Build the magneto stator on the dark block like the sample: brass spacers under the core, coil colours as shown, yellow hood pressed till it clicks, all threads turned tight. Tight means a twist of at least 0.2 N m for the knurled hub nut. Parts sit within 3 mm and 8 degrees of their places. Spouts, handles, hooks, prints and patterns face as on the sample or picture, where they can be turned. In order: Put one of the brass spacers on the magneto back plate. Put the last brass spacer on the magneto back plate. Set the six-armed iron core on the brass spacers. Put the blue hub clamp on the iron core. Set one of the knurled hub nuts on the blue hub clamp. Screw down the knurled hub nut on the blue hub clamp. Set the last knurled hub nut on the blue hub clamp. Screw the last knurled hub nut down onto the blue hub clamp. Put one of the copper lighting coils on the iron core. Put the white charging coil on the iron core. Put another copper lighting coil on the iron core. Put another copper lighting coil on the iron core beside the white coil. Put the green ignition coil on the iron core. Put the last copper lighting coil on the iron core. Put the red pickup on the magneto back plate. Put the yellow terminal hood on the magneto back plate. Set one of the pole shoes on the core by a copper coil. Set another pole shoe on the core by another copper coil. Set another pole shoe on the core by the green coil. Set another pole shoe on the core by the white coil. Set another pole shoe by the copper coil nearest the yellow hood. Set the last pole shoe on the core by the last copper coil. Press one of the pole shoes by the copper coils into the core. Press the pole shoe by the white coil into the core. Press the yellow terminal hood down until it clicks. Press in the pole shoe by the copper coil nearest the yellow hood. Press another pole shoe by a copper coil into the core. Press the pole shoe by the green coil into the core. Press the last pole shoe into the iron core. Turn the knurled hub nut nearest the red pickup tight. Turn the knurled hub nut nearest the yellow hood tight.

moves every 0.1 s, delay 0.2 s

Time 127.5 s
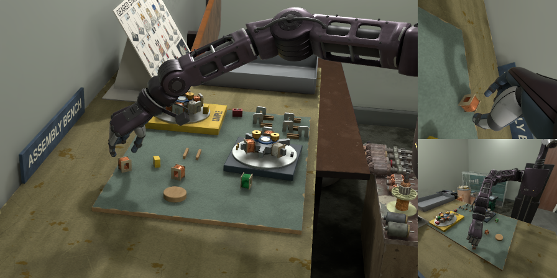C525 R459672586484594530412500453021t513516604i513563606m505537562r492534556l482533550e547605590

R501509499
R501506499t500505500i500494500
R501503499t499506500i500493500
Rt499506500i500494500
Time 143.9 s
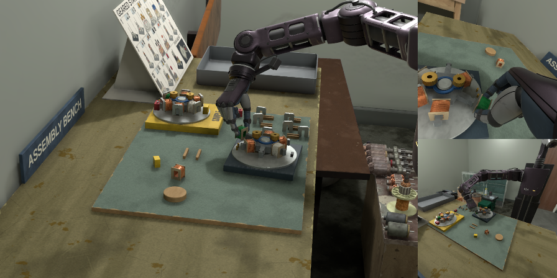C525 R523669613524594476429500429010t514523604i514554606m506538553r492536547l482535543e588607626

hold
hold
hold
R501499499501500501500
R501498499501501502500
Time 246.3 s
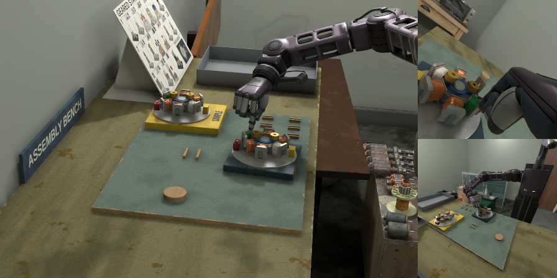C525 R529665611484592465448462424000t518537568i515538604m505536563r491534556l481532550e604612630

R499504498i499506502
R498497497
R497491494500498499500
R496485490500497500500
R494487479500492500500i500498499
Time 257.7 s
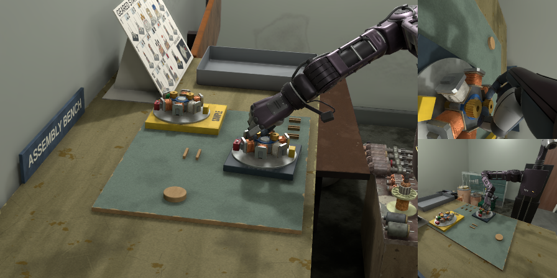C525 R531667601467584543420500439007t512524593i516550591m505538553r492536547l482535542e617610631

R499501501500499499500t501490498m500499505r500499503l500499503
Rt501496498m500498506l501498505
Rt501501499m500499506r500499505l500499503
Rt501503499i500502500m500500505l501498503
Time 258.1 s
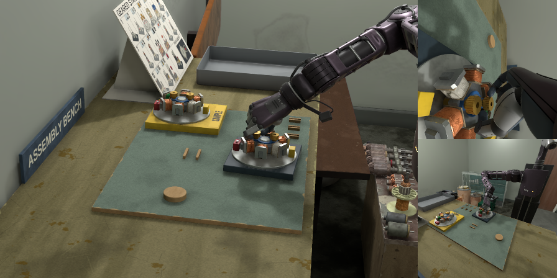C525 R531668602467584543420500439019t512516592i514558591m506537555r492535548l481535543e617610631

R501498499500498500500t501502500r500500503l501499503
R502496498500493500500
R504494498500486500500t500501500r500500502
R507495498500479500500i500499500m500500501l500500501
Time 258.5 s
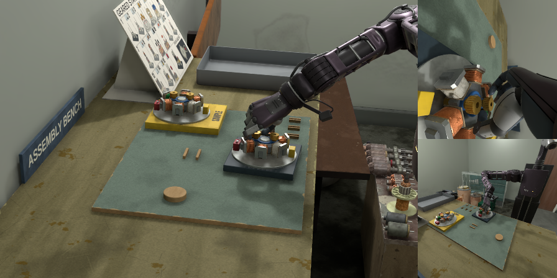C525 R531668602467584543421500438019t514517591i514561592m505536561r492534553l482533548e618610631

R508496498500475500500
R507496499500473500500r500499501
R506497499501473500500
R507497498500471500500
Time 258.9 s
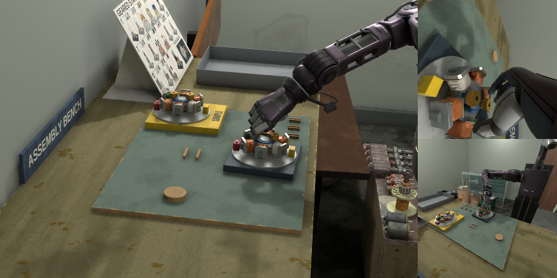C525 R533666601457584533440500420018t514518591i514561592m505537562r492534555l482533550e622607631

R508496497500468500500
R508495496500466500500
R507496496499466501500
R507497497499466501500
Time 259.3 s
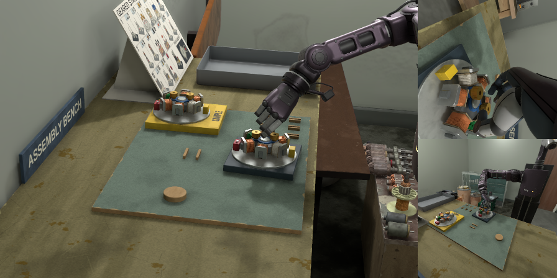C525 R536664601447584511482501402018t514518591i514560592m505537563r492533555l482533550e623607631

R506498498500467500500
R505499498500474500500
R504500498500481500500
R503501498500486500500
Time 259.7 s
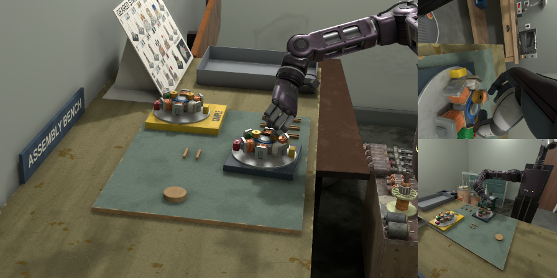C525 R539663600446584488523500403018t514518591i514560592m505537563r492533555l482533550e618608631

R502501498501489499500
R502502498501490499500
R502504499500491500500t501504500i501495500
R501508499500494500500t501505500
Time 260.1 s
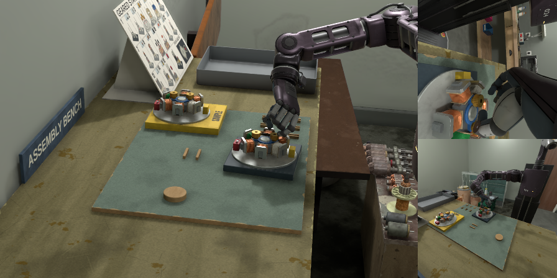C525 R540664599451584475546500411018t514518591i514560592m505537563r492533555l482533550e612610631

R501511499i501495500
R501509499i500495500
Rt500502500i500495500
Rt499497500i500495500
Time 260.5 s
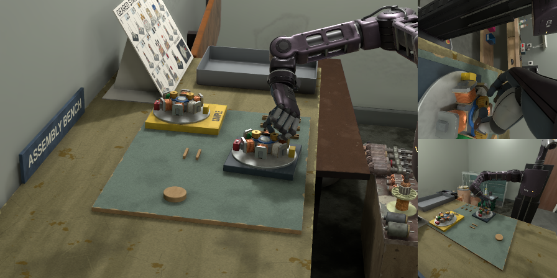C525 R541667599453584472552500415011t514522591i515555592m505537563r492533555l482533550e610611630

Ri501495500
Rt501505498i501495497m500500499r500501499l500500499
R499500499500507500500t501512496i502491494m500500497r500500497l500500498
R499500499500514500500t502516494i503488492
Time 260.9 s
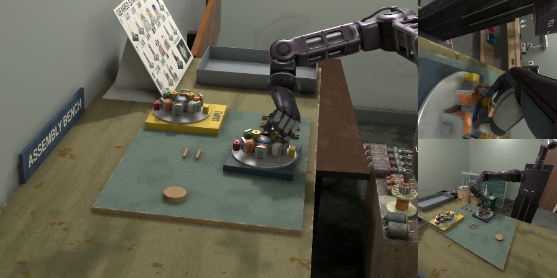C525 R541667599453584472552500414010t514521591i515551592m506537563r492533555l482533550e610611630

R500500499500518500500t501511496i502490494m500500497l501500498
R500499499500519500500t502513494i502487493m500500497r500500498l501501498
R499499499500519500500t503515492i503485491r500500498
R500501499500519500500t503518490i501483489m500500497r500500498l500500498
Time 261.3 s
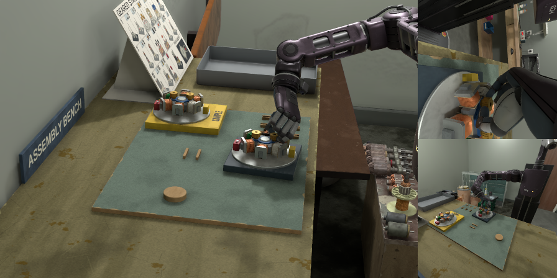C525 R541668599449584479538500407007t513524591i515551591m506537560r492533553l482533548e614610631

R502503499500519500500t502520488i497483487r500500498l500500498
R500501499501519500500t504517490i501483489m500500497r500500498
R499500499501519500500t506520488i503481487r500500498l500500498
R499500499500519500500t506522487i504479485m500500498r499501498l500501499
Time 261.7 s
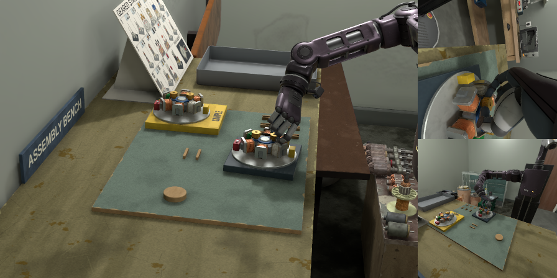C525 R541668599446584493512500401007t512524591i516551591m506537556r492533550l483533545e621608631

R499501498500519500500t506522486i505478483m500501498l500501499
R499501499500519500500t506522485
R499501499500519500500r500501499l500501499
R499501499500519500500
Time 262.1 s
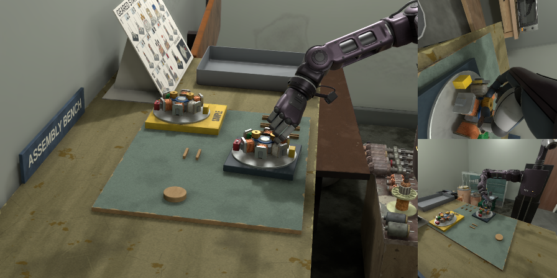C525 R541668599446584510482501402007t511525591i515552592m506537553r492534548l482534544e627606630

R499501499500520500500
R499500499500520500500
R499500500500520500500
R499500500499519500500t508523483i505479485r500501500
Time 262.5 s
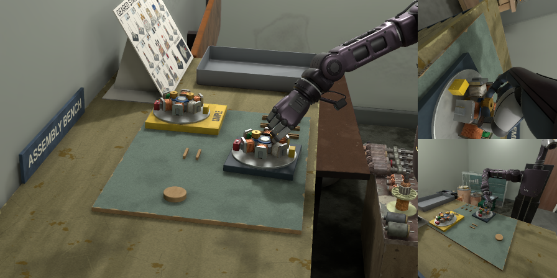C525 R541668599450584522460501408007t512525591i515551591m506538553r492535547l482535543e629605630

R498500500499513500500
R499500501500506500500
Ri505479486
hold
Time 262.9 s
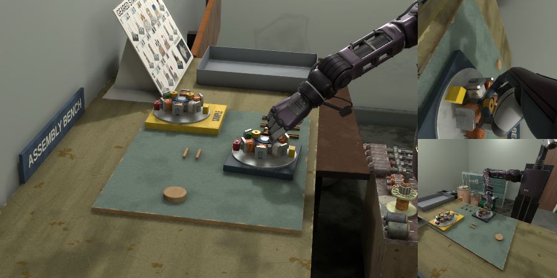C525 R541668599456584533439500420007t510525592i516551591m506538553r492536547l482535543e629605630

R499500499500500500500
hold
hold
hold
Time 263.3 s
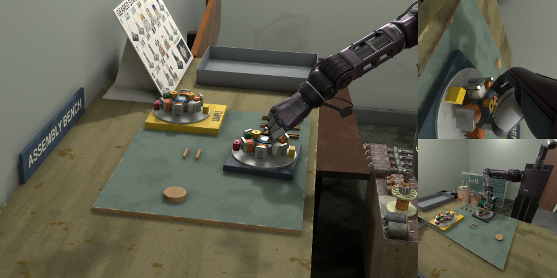C525 R541668599456584533439500420007t510525592i515551591m506538553r492536547l482535543e629605630

R499500501t509524484i504481488
R499500501500500500500t505511495i502491496
R499500502500499500500t500499500i499500500
R499500501500499500500t499497500i499502500
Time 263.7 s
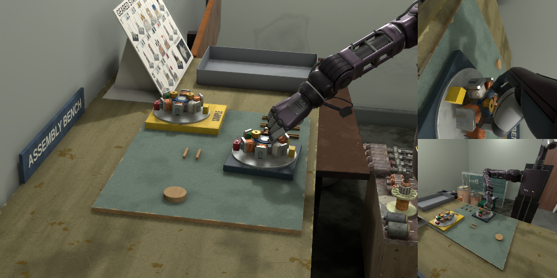C525 R541668599456584533440500420007t510525592i515551591m506538553r492536547l482535543e629605630

Rt499495500i499505500
Rt501492499i499509500m500499503r500499502l500499502
Rt502495499m500499506r500499503l500498505
Rt503498499i499504500m500499507l500499503
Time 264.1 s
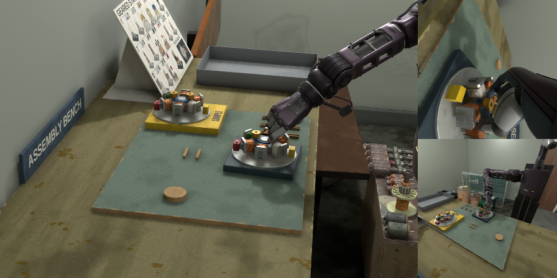C525 R541668600456584532441500419013t510521592i515555591m506538553r492536547l482535543e629605630

R500498499r500499505
R500492499t502501499m500500504l500500501
R499484498500500499500t500496500i499506500r500499504
R495475494497500495500t499492500i499508500
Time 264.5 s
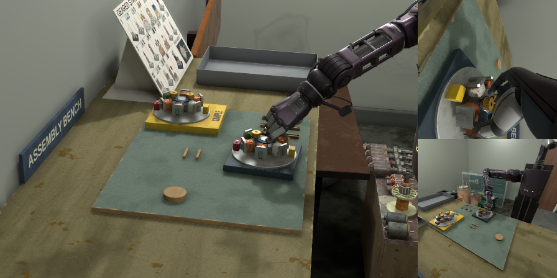C525 R541667600456584532441500419019t513517591i514561591m506536559r492534551l482533546e629605630

R491468490494500492500t499493500r500500502l500500501
R487465485491500488500l500500501
R486465483489500486500l501500503
R488472484490499488500i500501500
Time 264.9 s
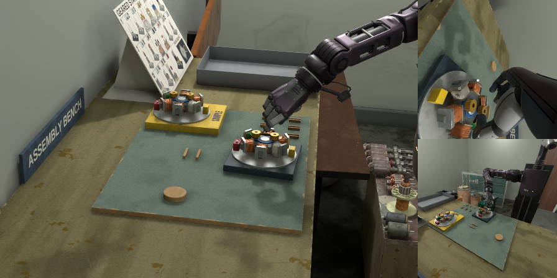C525 R540658598461587529441500419028t512511591i513567591m506536562r492533555l482533547e628604630

R492480488493499492500
R496490493497500496500
hold
hold
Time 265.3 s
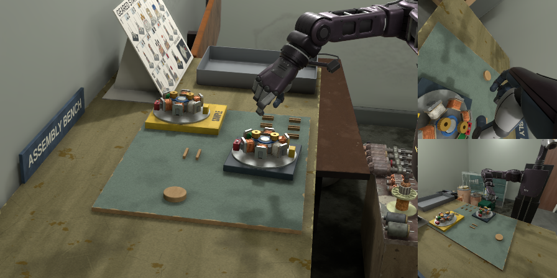C525 R536647592475595517442500419030t512510591i513569591m506537562r492534556l482533550e618606631

R500500500500500500500
hold
R500500499
hold
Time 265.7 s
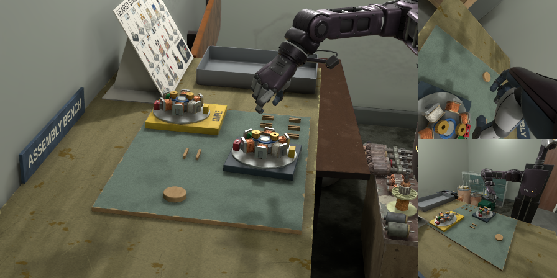C525 R535646591477596517441500419030t512510591i513569591m506537562r492534556l482533550e617606631

hold
hold
hold
hold
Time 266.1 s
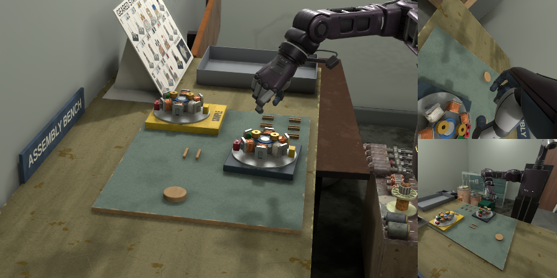C525 R535646591477596517441500419030t512510591i513569591m506537562r492534556l482533550e617606631

hold
hold
hold
hold
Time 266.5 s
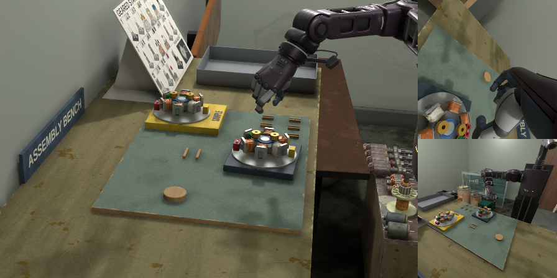C525 R535646591477596517441500419030t512510591i513569591m506537562r492534556l482533550e617606631

done
